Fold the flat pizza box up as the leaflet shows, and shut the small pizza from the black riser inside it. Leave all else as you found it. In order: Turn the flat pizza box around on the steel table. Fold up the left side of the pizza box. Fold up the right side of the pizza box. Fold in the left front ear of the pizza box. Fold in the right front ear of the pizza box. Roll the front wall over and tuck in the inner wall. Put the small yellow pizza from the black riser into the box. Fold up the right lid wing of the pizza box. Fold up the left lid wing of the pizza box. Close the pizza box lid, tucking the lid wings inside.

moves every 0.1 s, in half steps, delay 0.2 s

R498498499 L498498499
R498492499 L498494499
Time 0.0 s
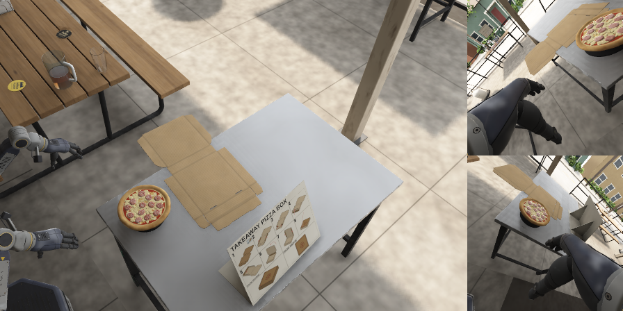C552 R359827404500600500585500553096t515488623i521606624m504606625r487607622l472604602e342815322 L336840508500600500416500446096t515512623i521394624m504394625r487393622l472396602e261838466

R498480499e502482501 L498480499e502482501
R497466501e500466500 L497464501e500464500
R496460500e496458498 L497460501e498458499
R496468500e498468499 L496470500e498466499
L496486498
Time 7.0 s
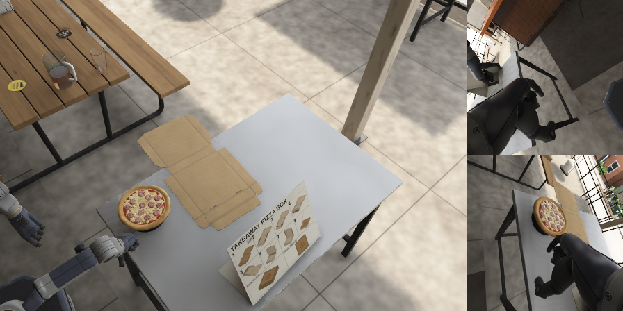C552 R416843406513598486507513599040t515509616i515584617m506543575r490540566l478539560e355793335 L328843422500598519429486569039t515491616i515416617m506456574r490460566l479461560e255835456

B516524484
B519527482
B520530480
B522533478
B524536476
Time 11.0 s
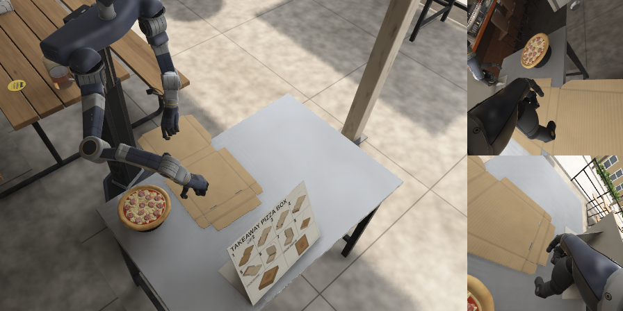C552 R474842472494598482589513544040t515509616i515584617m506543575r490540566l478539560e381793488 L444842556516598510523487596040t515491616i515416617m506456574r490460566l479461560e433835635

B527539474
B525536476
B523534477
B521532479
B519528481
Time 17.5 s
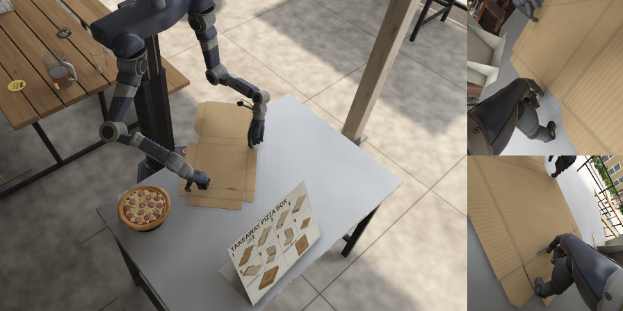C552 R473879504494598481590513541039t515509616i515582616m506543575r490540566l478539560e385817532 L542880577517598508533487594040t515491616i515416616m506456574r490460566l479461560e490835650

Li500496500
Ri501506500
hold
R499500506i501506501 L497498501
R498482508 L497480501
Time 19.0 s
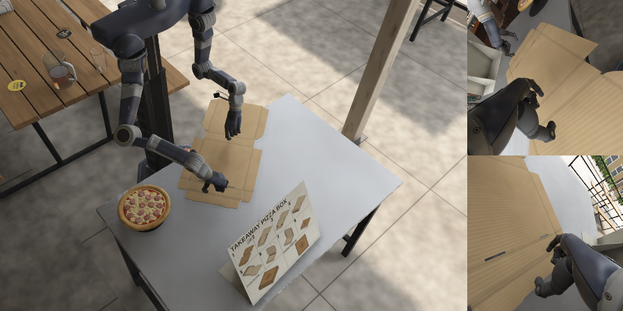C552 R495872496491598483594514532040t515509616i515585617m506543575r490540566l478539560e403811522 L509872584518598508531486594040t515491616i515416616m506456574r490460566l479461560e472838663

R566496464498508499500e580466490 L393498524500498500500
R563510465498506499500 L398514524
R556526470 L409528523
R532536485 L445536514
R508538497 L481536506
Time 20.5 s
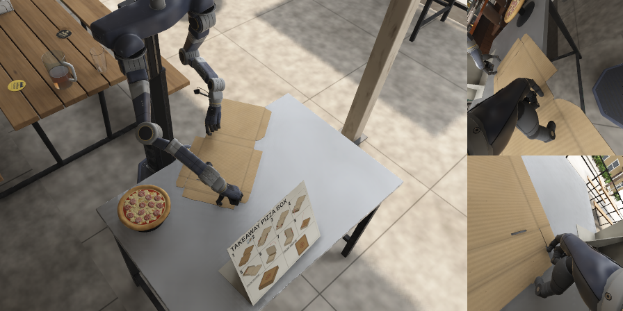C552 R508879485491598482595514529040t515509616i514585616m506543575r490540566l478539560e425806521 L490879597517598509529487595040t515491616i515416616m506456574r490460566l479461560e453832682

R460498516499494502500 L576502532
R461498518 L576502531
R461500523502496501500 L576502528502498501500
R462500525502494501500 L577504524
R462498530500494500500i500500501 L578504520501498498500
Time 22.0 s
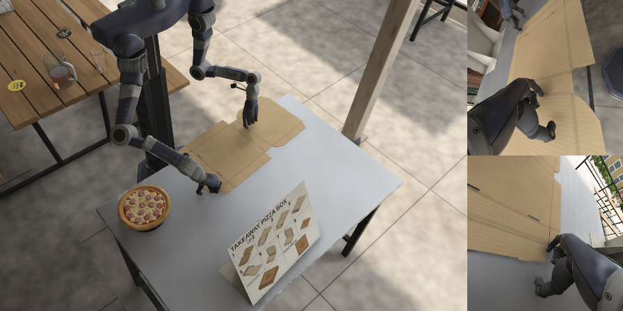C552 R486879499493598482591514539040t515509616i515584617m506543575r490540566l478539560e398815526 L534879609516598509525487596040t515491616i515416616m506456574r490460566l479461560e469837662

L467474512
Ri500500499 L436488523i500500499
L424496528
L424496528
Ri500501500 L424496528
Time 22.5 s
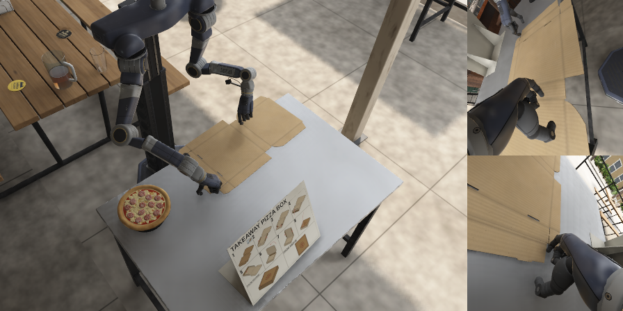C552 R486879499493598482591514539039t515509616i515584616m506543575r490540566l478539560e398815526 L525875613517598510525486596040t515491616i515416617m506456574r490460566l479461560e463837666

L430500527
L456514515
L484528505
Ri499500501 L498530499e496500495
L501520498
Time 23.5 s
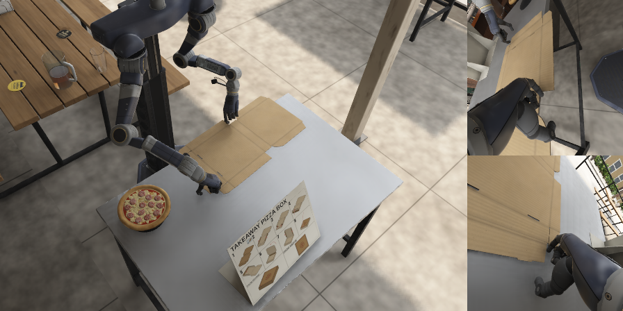C552 R486879499493598482591514539040t515509616i515584617m506543575r490540566l478539560e398815526 L509880618517598510525486596040t515491616i515416616m506456574r490460566l479461560e446831677

R499484493502500496500t500497504i500505507 L503488511496500500500t500503504i500496506
R498482495t500495508i500505508 L503488513t500505507i500495508
R496486500t500497505i500501503 L502492510t500503505i500498504
R493492501t498495504i500503502 L500496509t498505504i500495503
R494496499t501497501 L501498507t500504502i500497501
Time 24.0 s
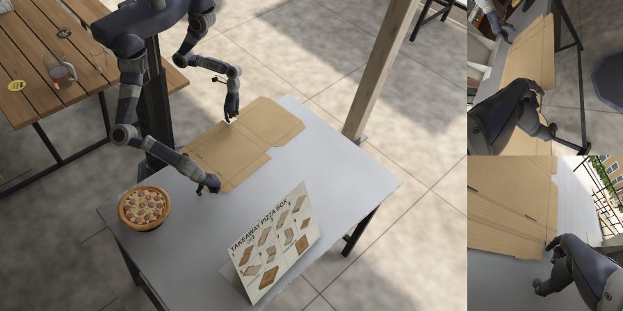C552 R486877498494598483591512539048t515505622i515591625m506543575r490540566l478539560e397814526 L510878620517598508525488596047t515495621i515410624m506456574r490460566l479461560e446831677

R496504503t501497500
R498508504 L500500500
R498506508t500499500 L500502496
R499502511 L501500494
R495502513 L509498496
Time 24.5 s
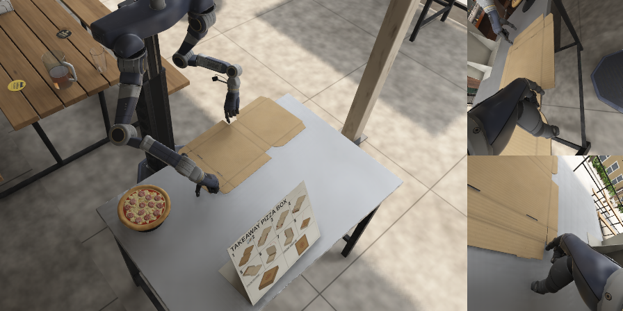C552 R485877498494598483591512539053t515501624i514593626m506543575r490540566l478539560e397815526 L510878620517598508525488596053t515500624i515407625m506456574r490460566l479461560e446831677

R490500515500498500500i501500499 L521498499
R483500516 L538498504
R478500520499496502500i502500500 L554498505500498500500i500499500
R475500526499496502500 L565500505
R475500532500496500500 L572500504
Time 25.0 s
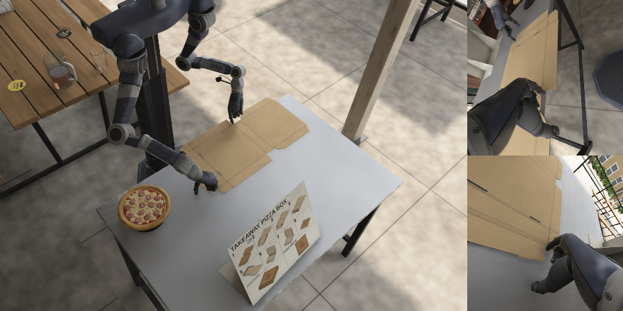C552 R482878501495598483591512540053t515500624i514593625m506543575r490540566l478539560e394816528 L517878620517598508525488596053t515500624i515407626m506456574r490460566l479461560e450833674

R473500535500496500500 L576502501500498500500
R475500539499494502500e472508519 L575502498
R477500540499494502500e475506518 L573502497i499500500
R477502544e476510524 L571502494501496498500
R480502548502496501500 L570502491
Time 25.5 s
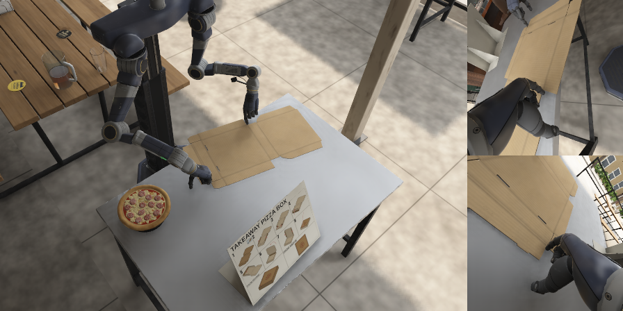C552 R476877510496598482589512544053t515500624i515593625m506543575r490540566l478539560e387819534 L537877619516598508524489596054t515500624i515406625m506456574r490460566l479461560e466837663

R480502551502494501500 L569502488
R485500551i501500500 L568502486503498499500
R488500554499496502500 L566502485
R491500556499494502500 L564502481500496500500
R492500559 L563502479
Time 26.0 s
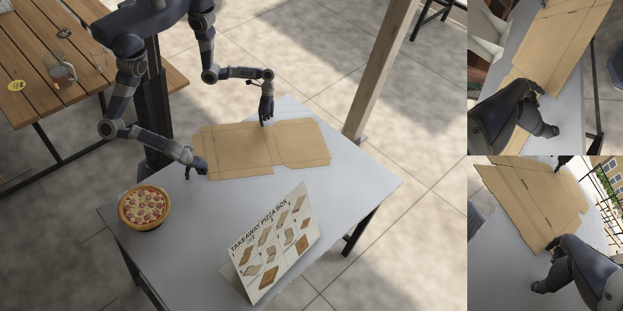C552 R471877523497598482588512547053t515500624i515593625m506543575r490540566l478539560e380823542 L556877616516598509522488597053t515500624i515406625m506456574r490460566l479461560e483837654

R494500560501496503500 L561502478501498498500
R497502562502496501500i501502500 L558502476
R501502564500494500500 L557502473501498498500i500500499
R504500565 L555502472
R508500567499496502500i501502500 L551502470501498498500
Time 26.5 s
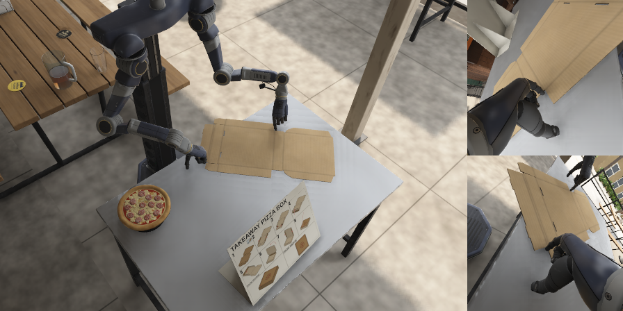C552 R470877539497598482586512550052t515500624i515592625m506543575r490540566l478539560e376825549 L572877609515598508521488597053t515500624i515407626m506456574r490460566l479461560e499832647

R511502566499494502500 L548500468
R512502567 L546500468501496498500i500498500
R516502569502496501500i501503500e517502489 L545500465
R519502568502496501500e524504488 L542502463
R521502567500494500500e529514506 L538502466i500498501
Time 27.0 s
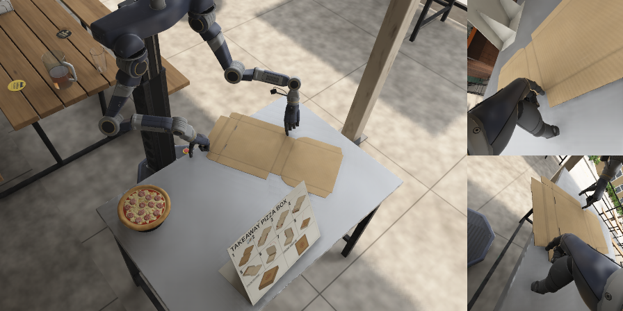C552 R473877557498598481584512554053t515500624i515592626m506543575r490540566l478539560e377826552 L586878600515598509518488598053t515500624i515408625m506456574r490460566l479461560e513823641

R521502563 L532500469500498500500
R522502554499496502500 L525502474
R516502538 L516502481501498498500i500498500
R509502522i500503499 L508502488
R503502511
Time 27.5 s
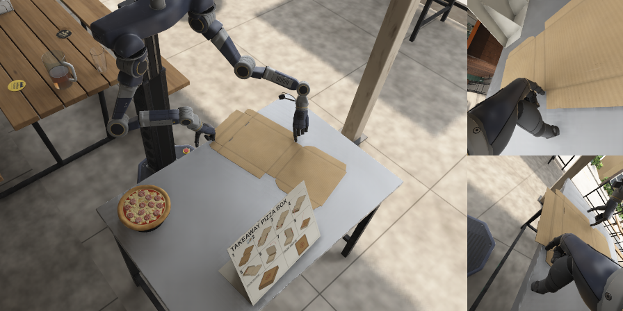C552 R479877573498598482581512557053t515500624i515593626m506543575r490540566l478539560e384830553 L595877591515598509517488598053t515500624i515407626m506456574r490460566l479461560e525811637

L498502499
Ri500502500
R498502499500500500500 Li500499499
hold
hold
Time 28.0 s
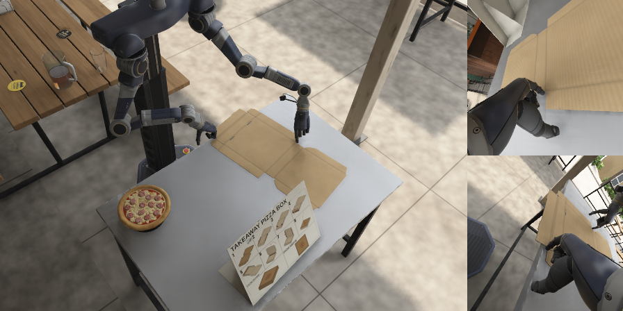C552 R480877575498598482581512557053t515500624i515594625m506543575r490540566l478539560e386831555 L596877590516598509517488598053t515500624i515406626m506456574r490460566l479461560e526809636

R499478497i500501500 L497478501i500501500
R503456495t500507501i500493501m500500499r500500499l501500499e511508517 L495456504500502500500t500493501i500507501m500500499l500500499
R522464484503496499500t501518501i501481501m500500497r500500497l501500497e530520542 L482462513498508504500t500482500i501519501m500500497r500500498l500500498
R542484472505492498500t502530498i502469498e554534587 L466484523497516505500t501470498i502530498r500500497l501500497
R542498470506492501500t500498498i500501496m500500501r500500501l500500501e579538642 L465496525496518507500t500502498i500501492m500500501r500500501l501500501
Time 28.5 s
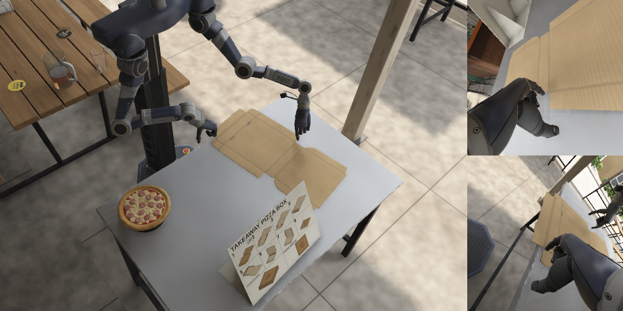C552 R481872574499598482581512558049t515503625i515591626m506543574r490540566l479539560e387831556 L596872591516598509518488598049t515497625i515410626m506456574r490460566l478461559e525810636

R532502478506492501500t499492492i499509492e596520676 L471498521496514507500t499508492
R522502484504494500500t499491499i499511501m500500501r500500501l500500501e600496651 L477498518499512506500t500508499i499488501m500500501r500500501l500500501
R524496481503496499500t499492500i499507500m500500501r500500501l500500501e595484599 L477498515500512504500t499508499i499492501m500500501r500500501l500500501
R524496481503494499500t500498497i500501497e585482558 L478496511498510504500t500502496i500498498
R525496477503494499500t500504498i500496499m500500499r500500499l500500499e580478537 L477496510498510504500t500496497i501505497m500500499r500500499l500500499
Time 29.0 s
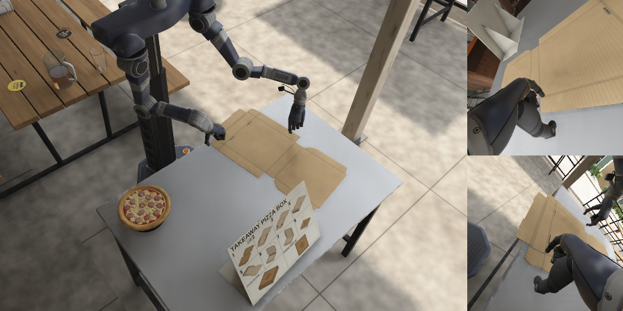C552 R491871568500599488577508563038t515511622i515584623m506543574r490540566l479539559e408837590 L588871596511599505532492594038t515489622i515416622m506456574r490460566l479461559e522815638

R528496476503494499500t500499498i500500496m500501500r499500500l501500500e594466540 L475498514500512504500t500501498i500501495m500500501r500499500l501500500
R527496478t500501494i500498493e620438564 L473498518499514506500t500498494i500502494l501500500
R515498492503498499500t500505496i500497499m501500500r499500500e605432563 L472496519497514505500t500494498i500505499m500500499r500500499l500500499
Rt500499498i500503500m500499500r501500500e552458534 L476496517497512505500t500501498i500498500m500500499r500501500l499500500
Rt500501497i500500499 L484498510t500499499i500501499r500501500
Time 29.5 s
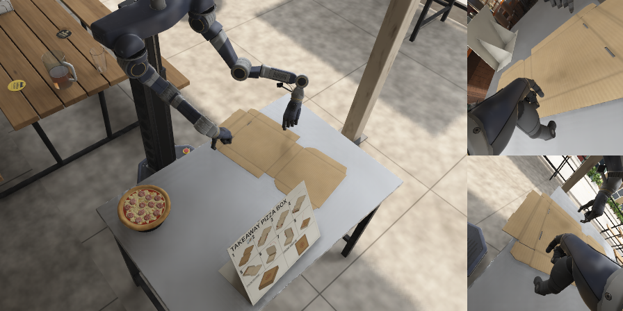C552 R499870562501600492574505567038t516510618i515582616m506544574r490540566l479539560e434827605 L582871600507600502543495590037t516489617i515418615m506457575r490459566l479461559e520817640

R494498499t500508499i501490496m500500498r500500498l500500498 Lt500492498i501508496m500500499r500500499l500500499
Rt500498499i500501499m500500499r500500499l500500499 Lt500502499i500498499r500500499l501500500
Rt500502500i500499500m500501500 Lt500499499i500500499m500500501r500499500
Rt501508498i501493498m500500499r500501499l500500499 Lt500505498i499494500r500500501
Rt500499497i500502498m500500501r500500501l500500501 L497498501t500502497l500500501
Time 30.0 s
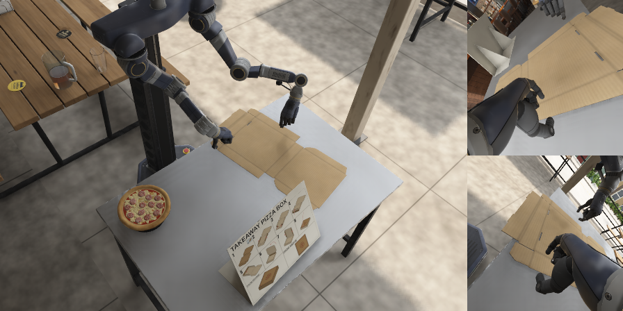C552 R499870562501600492574505567032t515514616i515579616m506543573r490540565l479539558e440822609 L580871601506600501547497588031t515485615i516422614m506456573r490460565l479461559e519818641

R496500500t500503499i500497499m500500499r499500500l501500500 L496496500
Rt499492499i499507499m500500502r500500502l500500501
Rt499495499r500500501l500500501
L496498498
hold
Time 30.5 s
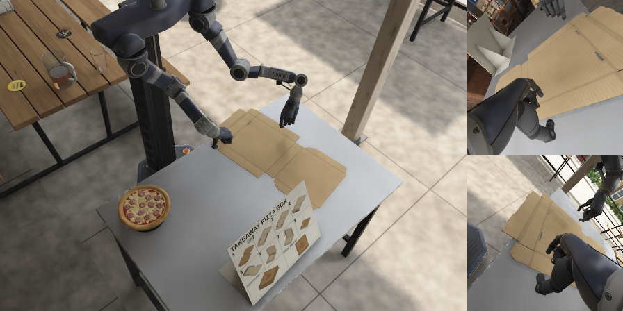C552 R499871562501600492574505567032t515515613i515579614m506544573r490540566l479539559e440822609 L579870601506600501547497588036t515488612i515418614m506456574r490460566l479461560e519818641

Rt500501498i500500497
R486482509t500503499i500498500m500500499
R471456521t500501499i500500499m500500499
R463440528t500503500i500497500
R462438530t500499500i500500499m500500501
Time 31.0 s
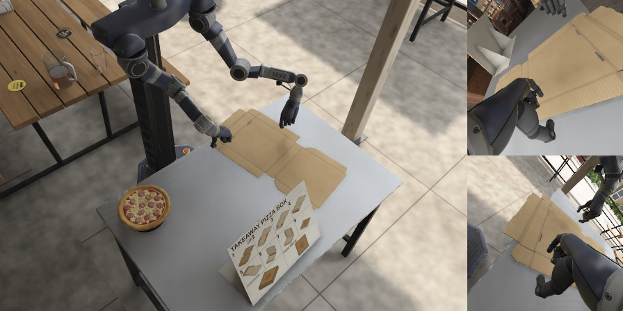C552 R497868564501600492574505567034t515513611i515581613m506544574r490540566l479539560e439822610 L580870601505600501547497588036t515488612i515418614m506456574r490460566l479461560e519818641

R462440530t500501500i500498500
R463440528t501508498i501492498m500500498r500500498l500500498e494490524
R474458520t502517496i503484495m500500497r500500497l501500497e501490516
Rt500498499i500503499m500500499r500500499l501500500
R496498500t500496498i500504498m500500502r500500502l500500502
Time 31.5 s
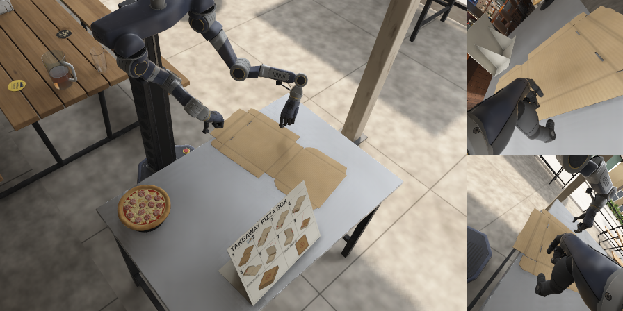C552 R488851572502600491574505567027t515518610i516575611m506544573r490540565l479539559e434821617 L579870601505600501547497588036t515488612i515418614m506456574r490460566l479461560e519818641

Rt500491498i499509498r500500502l500500502
Ri500503498
hold
hold
R499502502
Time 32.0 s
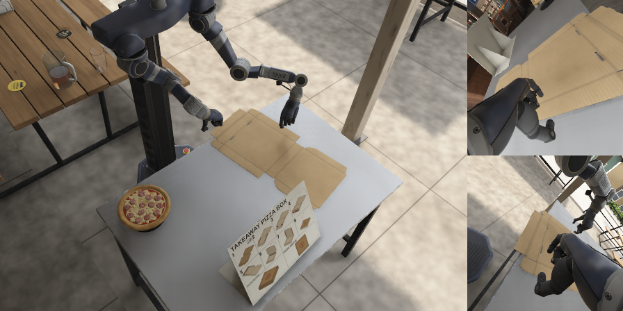C552 R487851572501600492574505567030t516516607i516578608m506544574r490540566l479539560e434820618 L580870601506600501547497588036t515488612i515418614m506456574r490460566l479461560e519818641

R502506505501498498500
R505512512499496497500e482512495
R508520515500496496500e469518491
R510526519501496494500e461522489
R512530524502496492500e455524486
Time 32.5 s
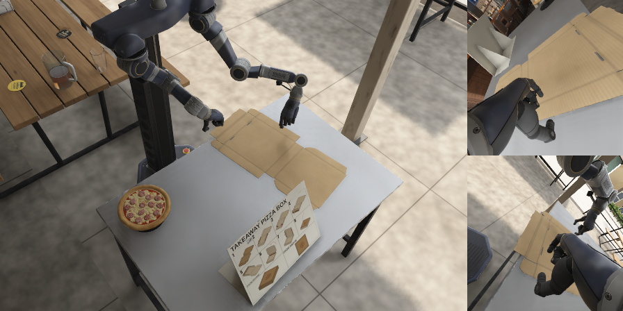C552 R489853574502600491572504569030t516516607i516578608m506544574r490540566l479539560e432821618 L580870601506600501547497588036t515488612i515418614m506456574r490460566l479461560e519818641

R515534528503496490500e449528480
R516538531503496490500e444528473
R515540532506498489500e440530464
R515538532509500487500e439530453
R517536529512502486500e443530441
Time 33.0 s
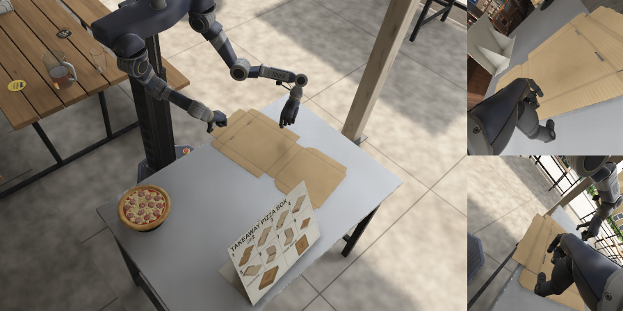C552 R494862581510599494570497571030t516516607i516578608m506544574r490540566l479539560e419828613 L579870601506600501547497588036t515488612i515418614m506456574r490460566l479461560e519818641

R518532525514502487500e448526430
R523526521518504487500e455522418
R530518516520508488500e465518410
R537508508523512487500e477514405
R539500495520510488500e492508399
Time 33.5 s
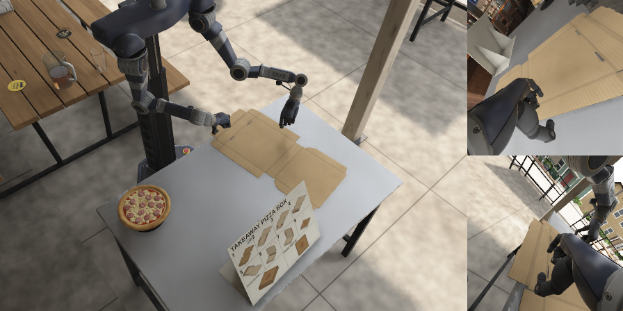C552 R500871589521598506571480568030t516516607i516578608m506544574r490540566l479539560e404836596 L579870601506600501547497588036t515488612i515418614m506456574r490460566l479461560e519818641

R531502475510502494500e507500395
R522506457503494499500
R520500449500492500500
R516498447496490503500e529478405
R511496452494488508500e534470403
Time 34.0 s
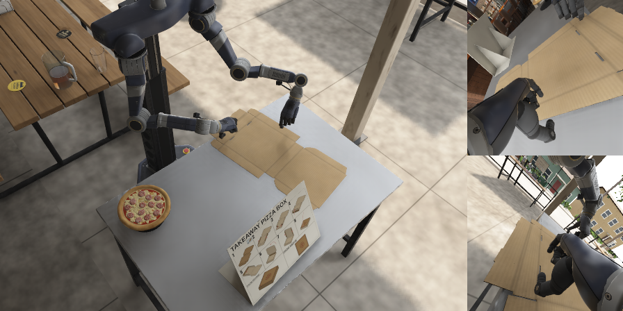C552 R509872583526595516571470564030t516516607i516578608m506544574r490540566l479539560e403837568 L579870601506600501547496588036t515488612i515418614m506456574r490460566l479461560e519818641

R508494450494488511500e536462408
R506492449494490512500e537458416
R506490449492492512500e537454424
R508484450492492512500e538452432
R509478453493494510500e536450440
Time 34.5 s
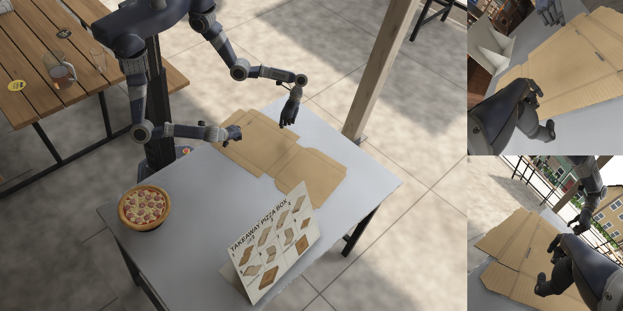C552 R512871569516598513566480572030t516516607i516578608m506544574r490540566l479539560e412828543 L579870601506600501547496588036t515488612i515418614m506456574r490460566l479461560e519818641

R511476456493496510500e534452448
R510474458494498508500e532452456
R511474461495498506500e530456464
R510474467495498506500e526460471
R509476473495500504500e524466476
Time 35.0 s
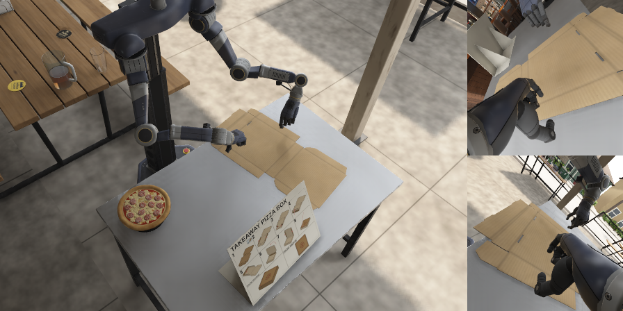C552 R515865556506600507564491576030t516516607i516578608m506544574r490540566l479539560e420815528 L579870601506600501547496588036t515488612i515418614m506456574r490460566l479461560e519818641

R508480480496500503500e518470482
R506484485496500503500e515478488
R503488490e511486492
R498494495
hold
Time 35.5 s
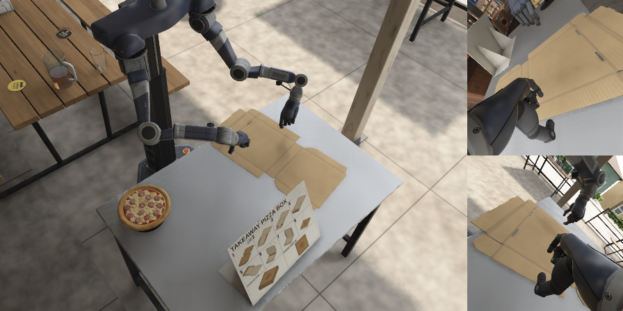C552 R518860550502600503564496576030t516516607i516578608m506544574r490540566l479539560e425806522 L579870601506600501547496588036t515488612i515418614m506456574r490460566l479461560e519818641

hold
R498528499t500501500i500499500 L478506516497512505500t500499498i501502496
R496556498i499500500 L458516533495524509500t500497500i501503500
R496568498501500498500t500503499i500497499m500500499l500500499 L448520539494528511500t500490498i501510498m500500498r500499498l500500498
R496564498t500501500i500498500m500499500l500499500 L453520534493526510500t501496495i501504496m500500501r500499500l501500500
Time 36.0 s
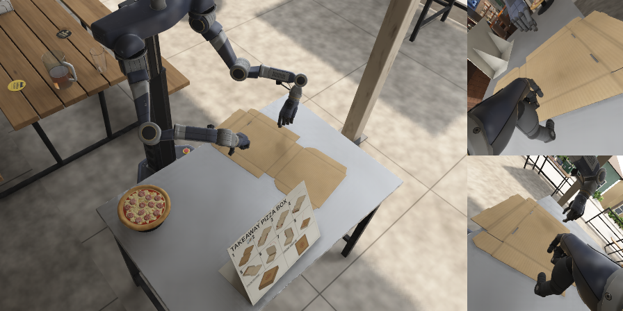C552 R518864549502600503564496576030t516516607i516578608m506544574r490540566l479539560e426807522 L576871603503600499552499585035t515488611i515419612m506456574r490460566l479461560e519819642

R495558497502500496500i500499500m500499500l500500501e504516518 L471530521494516508500i500501495m500500501r500500501
R496550498m500500501l500500501 L489542508497506505500t500503500i499496500m500500501l500500501
R496542498501500498500 L499540502t500501499i500499499
R497532501m500501500 L499532502
R497518501 L497518501500500500500
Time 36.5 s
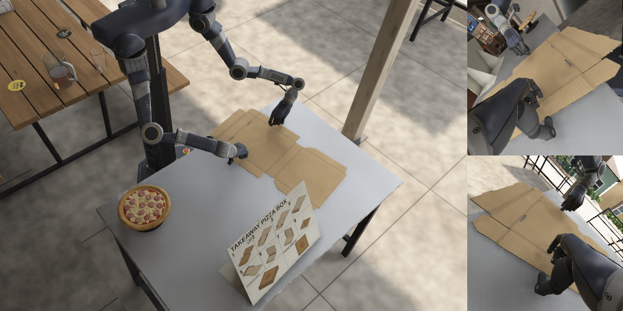C552 R517880548504600505564494576027t516518607i516576608m506543575r490540566l479539560e426812527 L569880609496600495565507576029t516483608i516422609m506456575r490460566l479461560e518820645

R497506501
hold
hold
R508506511499500502500t500499500 L488506489
R516508522 L479506480503500499500
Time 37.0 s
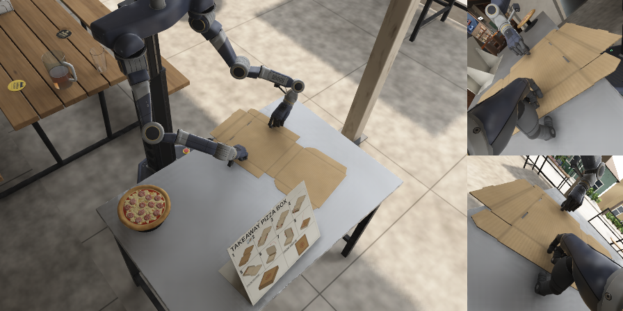C552 R517883548505600505564493576027t516518606i516576607m506544574r490540566l479539560e427814529 L569883609496600495564506576027t516483606i516424607m506456574r490460566l478461560e519819645

R515508523497500501500 L477506479i499499501
R510506519 L481506484
R511506522 L480506483
R511506522t500504499 L480506483t500495499
R510506521502498501500t499504499i500499500 L481506484499502502500t499495499i500501500
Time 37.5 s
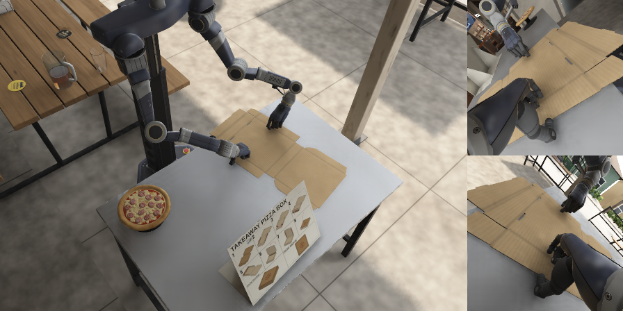C552 R520883550503600502565496576032t517513608i516576607m506544574r490540566l479539560e430813530 L567883606498600497564504577032t516487608i516424608m506456574r490460566l478461560e516821644

R505504521501498503500t498507499i500496499m500500499r500500499l500500499 L482504486502502501500t499492499i500504499m500500499r500500499l500500499
R505502521498498504500t498509499m500500497r500500497l501500497 L481504488504502500500t499491498i501505499m500500497r500500497l501499498
R506500519495500504500 L483502489505502498500l501500497
R506498519494500503500t498507498i499503501m500500501r500500501l500500501 L483500489506500497500t499491496i500497500m500500501r500500501l500500501
R504496518493500505500t498509497l500500502 L483498489507500495500t498490495
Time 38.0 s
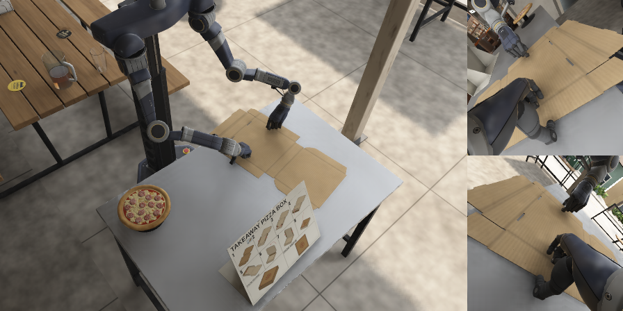C552 R521883551500600499565501576033t518511609i517573607m506544572r490540564l479539558e432812529 L566882605501600500565500576034t517490610i517427607m506456572r490460565l479461558e514822643

R504496518492498507500t497510495i499505501e524482497 L483496489510502494500t498488494l500500502
R503494520491498509500t497511494 L484494487511502492500t497487493
R505492521491498509500t497513493i499506502 L484494487511500492500t497487492
R507492522488500510500t497513492 L483494485511500492500t496486491i499499501
R509492525489500508500t496513491i499506502 L480492483511502492500t496486490i499499501
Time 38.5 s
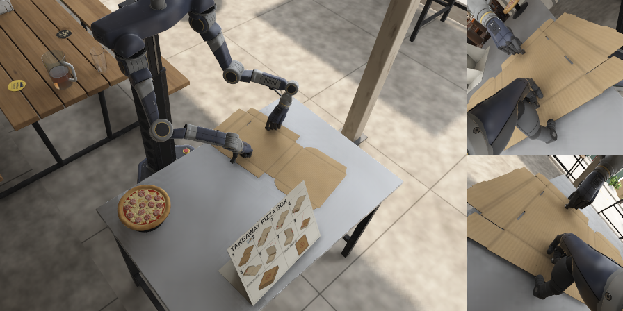C552 R521882551492599490564513576033t518511610i517574606m506544574r490540566l479539560e436808528 L566882606508599509564488576034t518489610i517424607m506456574r490460566l479461559e511825643

R511492526492498507500t496513490 L479492480508502493500t496486489
R511490526492498507500t496513489i499505503 L479494480508502493500t496487488
R513490527492500507500t496513488i499505503 L478494477507502495500t496487488
R514490530493500505500i499505503 L478492477506502497500
R514490530 L476492476505502498500
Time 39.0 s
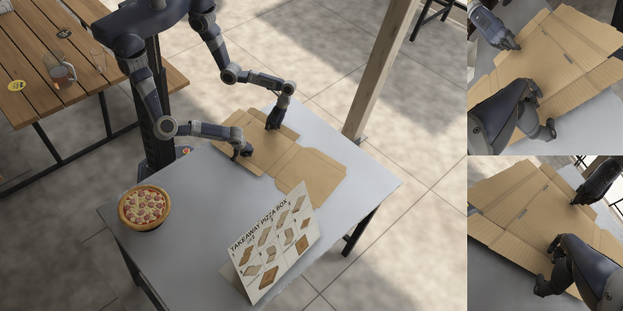C552 R520881550484597481563525574031t518514610i516576607m506544574r490540566l479539560e441805528 L566880606517597519562475574032t517486610i516423608m506456574r490460566l479461559e508826643

R515488532497498501500t495512489 L476494476503502499500t496488488
R517486533 L478496477502504501500
R517484533i499501500 L478496477t495488488
R518484534506498497500t495512489i500497499 L476496476497502505500t495488489i500501500
R518486534510498494500i501496498 L476496476491502509500
